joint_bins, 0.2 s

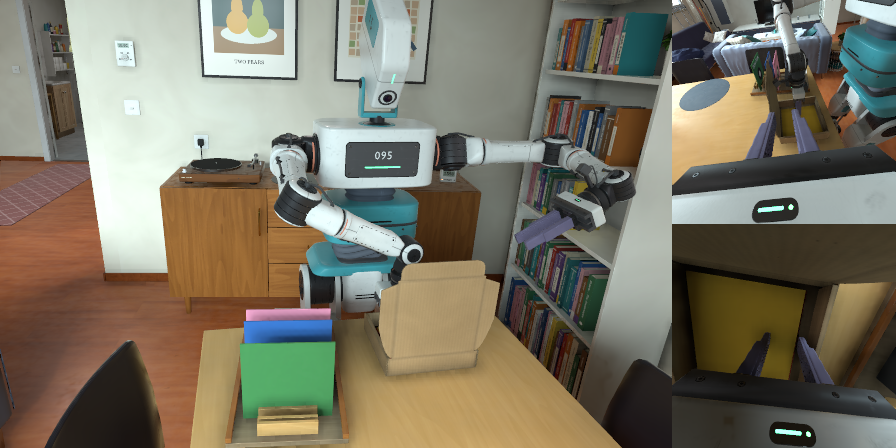R joints 84 6 -116 99 -101 67 -83, 345 4 24, 0 -4 -100, -1 -100 4, 50. L joints 113 82 -117 94 -27 79 -89, 405 286 319, 0 -87 -50, -100 0 0, 30. Torso joints 373. Base. Camera 1330 -383 730, -92 20 -35, 20 98 3

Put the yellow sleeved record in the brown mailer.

128 128 128 128 128 128 128 100 128 128 128 128 128 128 128 60 128 128 128 128
